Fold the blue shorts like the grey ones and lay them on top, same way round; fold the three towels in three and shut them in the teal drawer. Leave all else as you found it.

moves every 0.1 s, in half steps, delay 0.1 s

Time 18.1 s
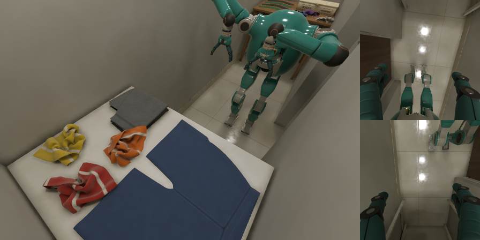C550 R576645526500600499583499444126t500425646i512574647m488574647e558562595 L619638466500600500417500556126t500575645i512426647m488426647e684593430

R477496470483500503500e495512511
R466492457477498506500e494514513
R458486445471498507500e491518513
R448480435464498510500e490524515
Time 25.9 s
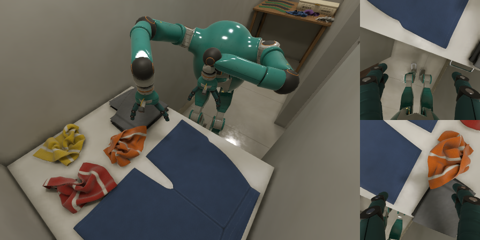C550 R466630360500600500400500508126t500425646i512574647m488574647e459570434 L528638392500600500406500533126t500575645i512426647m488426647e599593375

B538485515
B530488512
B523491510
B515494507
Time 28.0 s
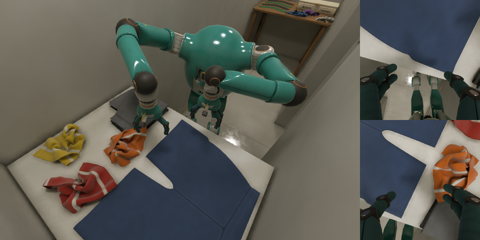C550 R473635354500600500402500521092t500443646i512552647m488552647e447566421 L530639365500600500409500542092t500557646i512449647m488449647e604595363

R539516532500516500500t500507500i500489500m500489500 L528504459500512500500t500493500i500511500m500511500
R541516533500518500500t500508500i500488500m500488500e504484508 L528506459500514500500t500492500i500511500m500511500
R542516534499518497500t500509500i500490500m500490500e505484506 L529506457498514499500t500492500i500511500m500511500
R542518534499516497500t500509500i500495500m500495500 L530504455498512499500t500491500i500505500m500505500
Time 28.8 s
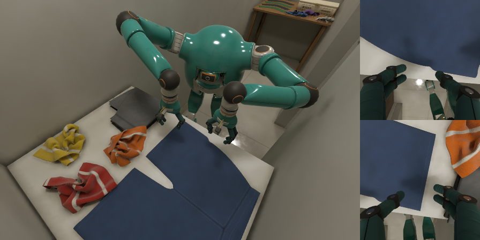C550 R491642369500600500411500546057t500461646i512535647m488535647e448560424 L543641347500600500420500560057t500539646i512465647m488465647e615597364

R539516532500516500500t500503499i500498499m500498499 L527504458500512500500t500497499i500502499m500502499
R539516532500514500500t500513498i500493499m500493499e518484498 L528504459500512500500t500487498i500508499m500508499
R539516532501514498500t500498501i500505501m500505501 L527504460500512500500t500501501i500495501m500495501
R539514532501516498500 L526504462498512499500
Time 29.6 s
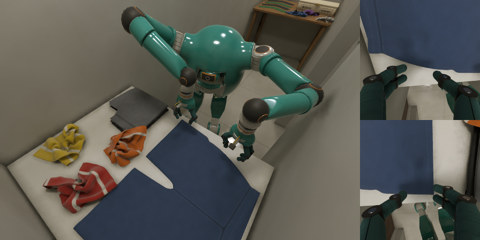C550 R507649382500600500424500565053t500465646i512534647m488534647e455557421 L555643330500600501431500573053t500535646i512466647m488466647e620598364

R517508514500506500500 L511502483
L503500495498502499500
hold
L498500499500500500500
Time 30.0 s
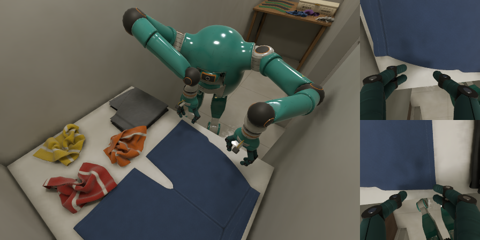C550 R509650384500600500426500567053t500465645i512534647m488534647e456557421 L556643328500600500433500574053t500535646i512466647m488466647e620598364

L500500500
Le502492501
Le505476503
L498498499e504462505
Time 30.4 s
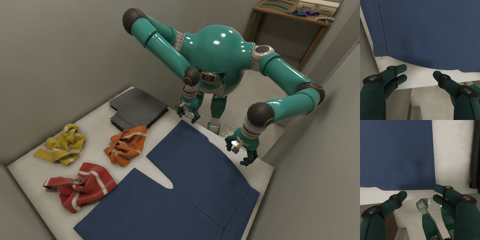C550 R509650383500600500426500567053t500465645i512534647m488534647e456557421 L556643328500600500433500574053t500535646i512466647m488466647e621595365

Le503458507
Le500454507
Re504494498 Le499454509
Le496456509
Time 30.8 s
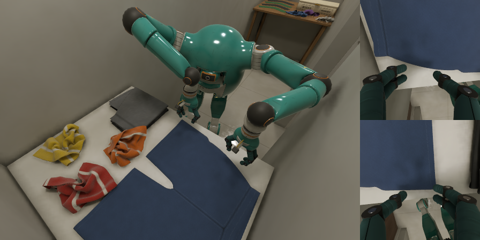C550 R509650383500600500426500567053t500465645i512534647m488534647e456556421 L556643328500600500433500574053t500535646i512465647m488465647e620586366

Le495456511
L497498501e490458510
L497496501e489456512
Le488462511
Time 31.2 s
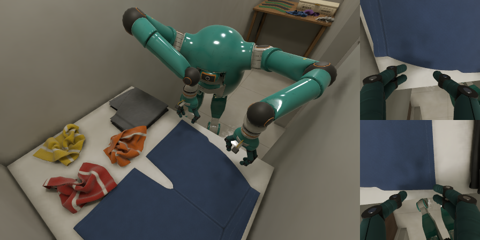C550 R509650384500600500426500567053t500465645i512534647m488534647e456557421 L556643328500600500433500574053t500535646i512465647m488465647e618576369

Le487462513
Le484462513
Le483460515
Le482468512
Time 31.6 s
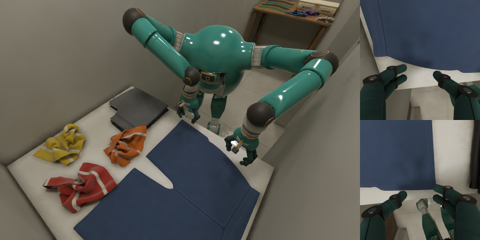C550 R509650384500600500426500567053t500465645i512534647m488534647e456557421 L556643328500600500433500574053t500535646i512465647m488465647e615568371

hold
hold
hold
R500500500 L507502486499504502500
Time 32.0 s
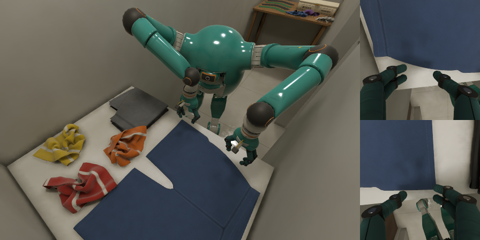C550 R509650384500600500426500567053t500465645i512534647m488534647e456557421 L556643328500600500433500574053t500535646i512465647m488465647e614566372

L513506470499508502500
R500504500 L519510462500510500500
R500506500 L519512462500510500500
R499508502 L518514464500512500500
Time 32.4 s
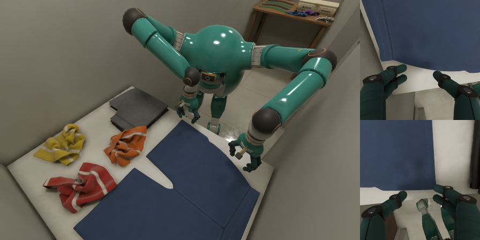C550 R509650384500600500426500567053t500465645i512534647m488534647e456557421 L560645320500600500438500579053t500535646i512465647m488465647e614570370

R499510502 L516520465498512499500
R499512502501500498500 L515524467498512499500
R500514500 L516524470499512502500
R500516500 L514526473499512502500
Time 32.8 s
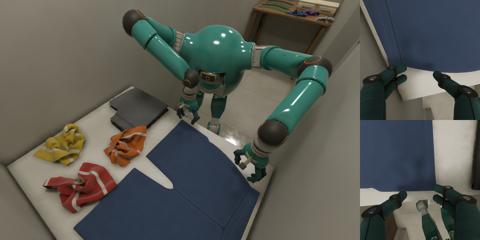C550 R509653384500600500426500567053t500465645i512534647m488534647e455559420 L564650313500600500446500584053t500535646i512465647m488465647e612575368

R502518501 L514526476498512499500
R501518503 L511528481498508499500
R501520503 L509530484500504500500
R502524501 L506530487
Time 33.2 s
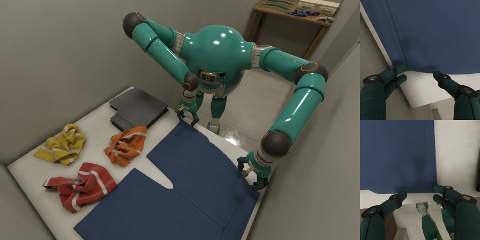C550 R509657384500600500426500567053t500465645i512534647m488534647e456561418 L566656309500600500452500588053t500535646i512465647m488465647e611580366

R502524501 L504530491
R500514500 L503518495
R500504500
hold
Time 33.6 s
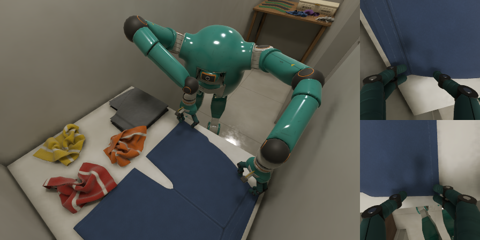C550 R509660384500600500426500567053t500465645i512534647m488534647e457562417 L567660307500600500452500588053t500535646i512465647m488465647e611583365

hold
hold
R500502500 L500504500
R500504500 L500506500
R500506500 L500506500
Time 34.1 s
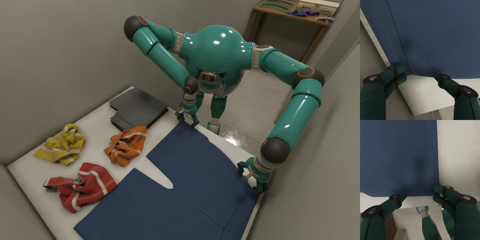C550 R509661384500600500426500567053t500465645i512534647m488534647e457562417 L567661307500600500452500588053t500535646i512465647m488465647e611583365

R500506500 L498506499
R500506500 L500506500
R500506500 L500506500
R500506500 L500508500
